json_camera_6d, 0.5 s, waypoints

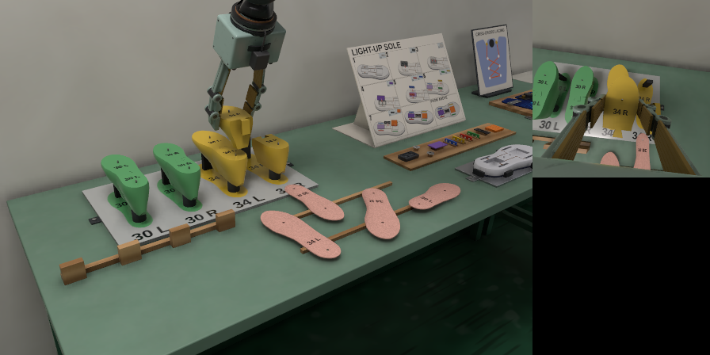R -79 -145 1133, -22 67 71, 84 -25 49, 75. Camera 570, 0 -89 -45
{"arm": {"position": [-0.079, -0.145, 1.133], "rotation": [-0.501, -0.703, 0.505, 0.838, -0.246, 0.487], "gripper": 0.075}}

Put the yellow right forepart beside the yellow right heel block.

{"arm": {"position": [-0.048, -0.193, 1.232], "rotation": [-0.489, -0.725, 0.485, 0.838, -0.235, 0.493], "gripper": 0.066}}
